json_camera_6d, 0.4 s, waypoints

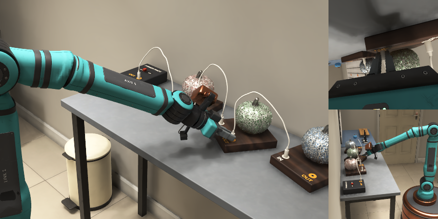R 219 87 1369, 81 42 41, -19 -48 86, 12. Camera 1624, 3 -88 -48
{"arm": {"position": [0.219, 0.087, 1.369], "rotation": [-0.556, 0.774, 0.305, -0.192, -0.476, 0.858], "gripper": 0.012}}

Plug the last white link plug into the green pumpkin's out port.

{"arm": {"position": [0.218, 0.086, 1.368], "rotation": [-0.555, 0.775, 0.302, -0.191, -0.472, 0.861], "gripper": 0.028}}
